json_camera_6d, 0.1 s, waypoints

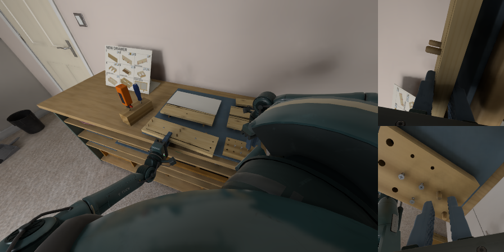R 274 84 569, 7 80 60, 90 -31 31, 20. L -96 50 651, 36 -67 65, 0 70 72, 18. Base. Head -40 46. Camera 547, 0 -70 -72
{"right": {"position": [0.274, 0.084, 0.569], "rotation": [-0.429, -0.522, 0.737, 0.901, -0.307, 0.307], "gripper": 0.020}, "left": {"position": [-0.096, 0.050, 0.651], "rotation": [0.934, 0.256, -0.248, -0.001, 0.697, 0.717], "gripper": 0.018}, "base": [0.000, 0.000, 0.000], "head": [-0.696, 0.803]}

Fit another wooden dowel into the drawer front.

{"right": {"position": [0.274, 0.099, 0.580], "rotation": [-0.419, -0.525, 0.741, 0.906, -0.301, 0.299], "gripper": 0.020}, "left": {"position": [-0.097, 0.051, 0.652], "rotation": [0.935, 0.253, -0.247, 0.000, 0.699, 0.715], "gripper": 0.000}, "base": [0.000, 0.000, 0.000], "head": [-0.684, 0.798]}
